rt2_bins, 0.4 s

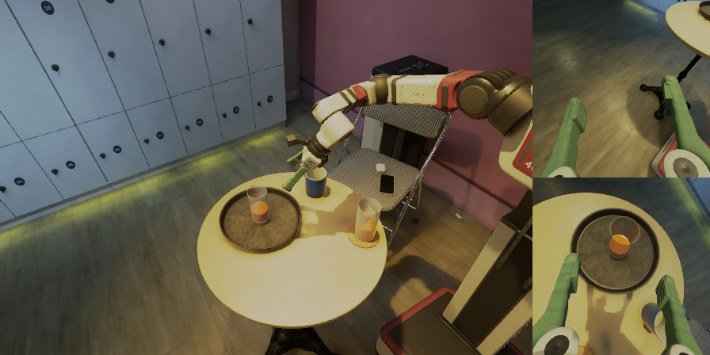R 431 -482 1004, 50 -39 -78, -62 -79 0, 100. L 480 296 920, 61 -62 -50, -56 -78 28, 100. Camera 785 139 1620, -31 -69 -66, -88 47 -8

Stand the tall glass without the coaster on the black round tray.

0 129 128 129 128 128 128 1 128 128 128 128 128 128 0
